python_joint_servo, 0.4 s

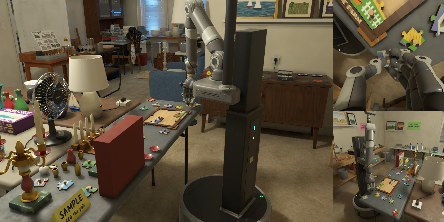R joints 16 38 -15 128 28 20 -44, 413 -203 66, 1 0 -100, 94 -35 1, 9, tips 0 -17 175, 30 14 178, 0 14 178, -30 13 177. Torso joints 779. Base. Camera -743 1473 722, 60 -72 -34, -77 -63 -2
arm.servo_j([0.274, 0.661, -0.269, 2.234, 0.489, 0.353, -0.773])
arm.gripper.move(0.009)
arm.move_thumb(0.000, -0.017, 0.175)
arm.move_index(0.030, 0.014, 0.178)
arm.move_middle(0.000, 0.014, 0.178)
arm.move_ring(-0.030, 0.013, 0.177)
torso.move(0.779)
base.move(0.000, 0.000, 0.000)

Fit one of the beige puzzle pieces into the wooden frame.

arm.servo_j([0.182, 0.605, -0.216, 2.272, 0.327, 0.345, -0.904])
arm.gripper.move(0.000)
arm.move_thumb(0.000, -0.016, 0.175)
arm.move_index(0.030, 0.014, 0.177)
arm.move_middle(0.000, 0.012, 0.177)
